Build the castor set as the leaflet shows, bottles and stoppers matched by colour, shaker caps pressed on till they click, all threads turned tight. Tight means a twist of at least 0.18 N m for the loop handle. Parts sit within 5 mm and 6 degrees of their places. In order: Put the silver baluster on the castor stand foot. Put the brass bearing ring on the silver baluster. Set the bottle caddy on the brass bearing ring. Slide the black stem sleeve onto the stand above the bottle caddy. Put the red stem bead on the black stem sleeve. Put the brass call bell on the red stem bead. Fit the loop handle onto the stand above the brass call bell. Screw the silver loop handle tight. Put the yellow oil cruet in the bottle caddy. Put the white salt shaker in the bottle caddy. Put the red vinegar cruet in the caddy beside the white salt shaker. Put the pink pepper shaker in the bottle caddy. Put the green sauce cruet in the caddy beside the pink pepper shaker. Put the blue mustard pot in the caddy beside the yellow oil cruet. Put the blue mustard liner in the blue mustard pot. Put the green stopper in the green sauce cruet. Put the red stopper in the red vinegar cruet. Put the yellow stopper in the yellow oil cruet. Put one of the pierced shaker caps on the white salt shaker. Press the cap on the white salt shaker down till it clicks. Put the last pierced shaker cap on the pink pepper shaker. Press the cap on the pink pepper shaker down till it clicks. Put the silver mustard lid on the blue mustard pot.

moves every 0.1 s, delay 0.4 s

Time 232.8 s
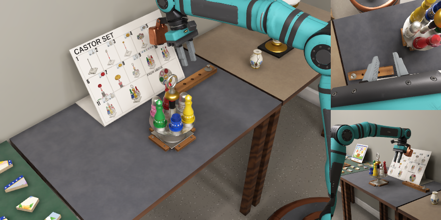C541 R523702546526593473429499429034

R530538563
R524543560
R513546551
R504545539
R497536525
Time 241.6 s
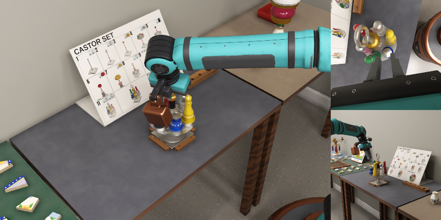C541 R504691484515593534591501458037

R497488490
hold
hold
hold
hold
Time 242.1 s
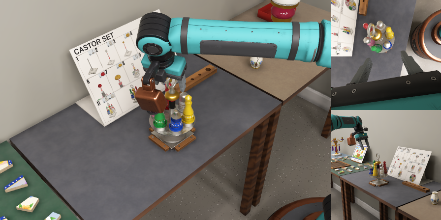C541 R501676477515593534591501458070

hold
hold
hold
hold
hold
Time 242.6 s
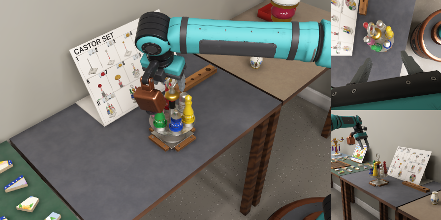C541 R501675477515593534591501458070

hold
hold
hold
hold
hold
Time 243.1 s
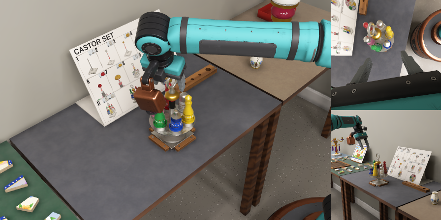C541 R501675477515593534591501458070

done
